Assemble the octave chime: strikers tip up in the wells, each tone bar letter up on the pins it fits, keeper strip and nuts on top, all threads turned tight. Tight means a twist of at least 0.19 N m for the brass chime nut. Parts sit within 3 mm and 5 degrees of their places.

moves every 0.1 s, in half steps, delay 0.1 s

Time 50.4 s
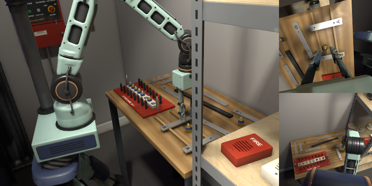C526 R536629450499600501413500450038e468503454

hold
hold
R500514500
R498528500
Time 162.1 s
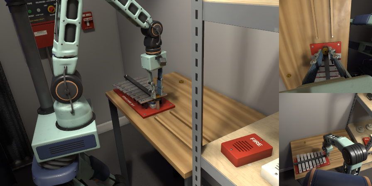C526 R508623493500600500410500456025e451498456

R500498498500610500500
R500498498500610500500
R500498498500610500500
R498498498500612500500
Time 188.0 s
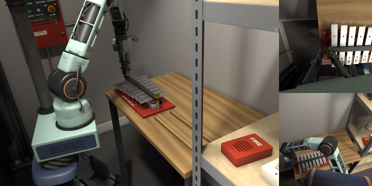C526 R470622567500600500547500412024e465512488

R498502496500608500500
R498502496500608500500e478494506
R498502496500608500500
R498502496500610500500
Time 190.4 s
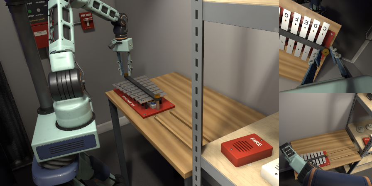C526 R470622566500600500403500523036e426513502

R500500502500392500500
R500500502500390500500
R500498500500392500500
R500500500500392500500
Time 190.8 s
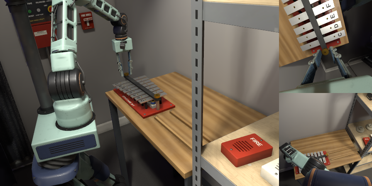C526 R470622567500600499412500453036e430511500

R500500500500390502500
R500500500500390502500
R500500500500390500500
R500500500500392500500
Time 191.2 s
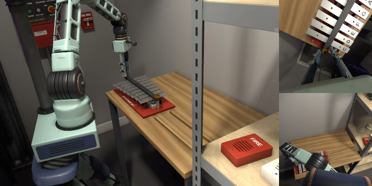C526 R470622566500600500484500401036e437510497

R500500500500390500500
R502500500500392500500
R500500500500390500500
R500500500500390500500
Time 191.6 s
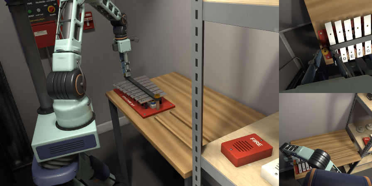C526 R470622566500600500561500421036e443509495

R500500500498390500500
R500500500498392500500e516502496
R500500500500392502500
R500500500500390502500
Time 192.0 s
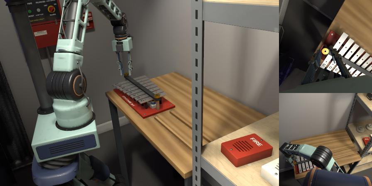C526 R470622567500600500600500492036e447509493

R500500500500390500500
R498502500500392500500
R500500500500392500500
R502500500500392500500
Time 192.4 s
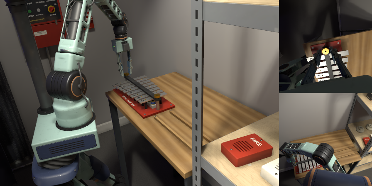C526 R470622566500600500574500567036e453510491

R500500500500390500500
R500500500500390500500
R500500500500390500500
R500500500500390500500e518504494
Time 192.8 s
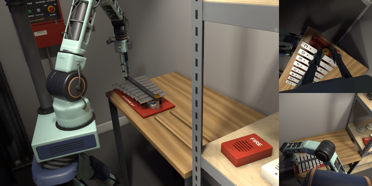C526 R470622566500600500501500600036e458511490

R500500500500390500500
R500500500500392500500
R500500500500398500500
R500500500500432500500
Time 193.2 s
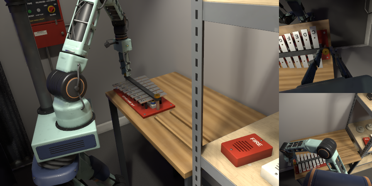C526 R470622566500600500427500569036e463512488

R500500500500474500500
hold
hold
R500500500500512500480
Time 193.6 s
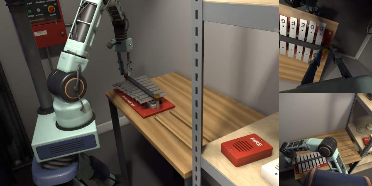C526 R470622566500600500415500552036e464512488

R500500500500528500500
R500500500500562500500
R500500500500592500500
R500500498500604500500
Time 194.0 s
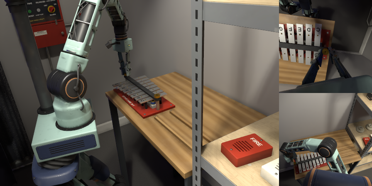C526 R470622567499600500437500577025e461511489

R502500498500608500500
R502500498500610500500
R502500498500610500500
R502500498498610500500
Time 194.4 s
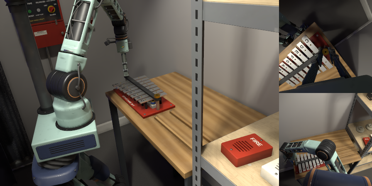C526 R470622567499600500512500599024e456510490

R500500498498610500500
R500500498498608498500
R500500496498608500500e470496511
R500500496500608500500
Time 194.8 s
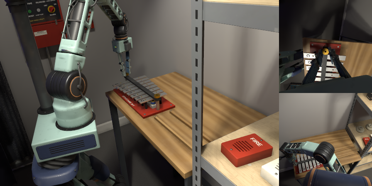C526 R470622567500600500581500558024e450509492

R500500496500608500500
R500500496498608500500
R500500496498610500500
R500500496498610500500
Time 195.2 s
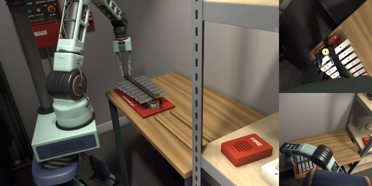C526 R470622567500600500598500481024e445509494

R500500496498610500500
R500500496500610500500
R500500496500610500500
R500500496500608500500
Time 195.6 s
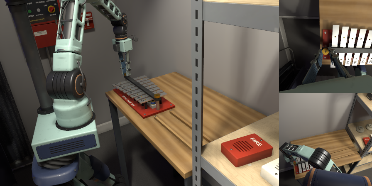C526 R470622567500600500552500415024e441509496

R500500496500608500500
R498500496500608500500e472506511
R498500496500608500500
R498500496500610500500
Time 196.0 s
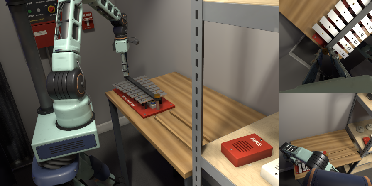C526 R470622567500600500473500404024e435510498

R500500496500608500500
R500500496500610500500
R500500496498610500500
R500500496498608500500
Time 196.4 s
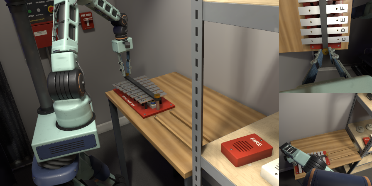C526 R470623567500600500411500454024e430511500

R500500496498610500500e468510515
R500500496500608500500
R500500496498602500500e464516517
R500500496498564500500
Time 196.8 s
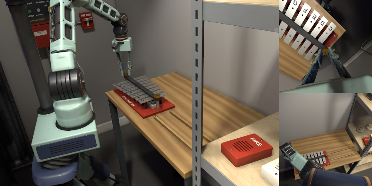C526 R470623567500600501406500533024e423514503

hold
hold
hold
R500500496498488500512
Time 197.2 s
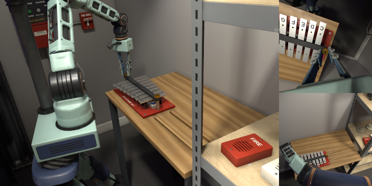C526 R470623567500600500413500550024e422515504

R500500498498472500500
R500502498500438500500
R500502500500406500500
R500500500500394500500
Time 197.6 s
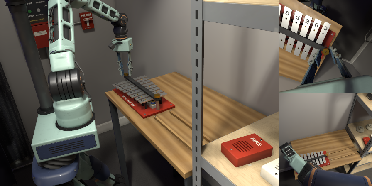C526 R470623566500600500402500519036e426513502

R500500500500390500500
R500500500500388500500
R500500500500390500500
R500500500500390500500e520496492
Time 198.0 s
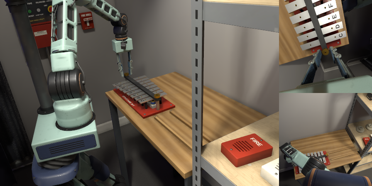C526 R470623566500600500419500441036e432511499

R500500500500392500500
R498500500500390500500
R500500500500390500500
R500500500498390500500
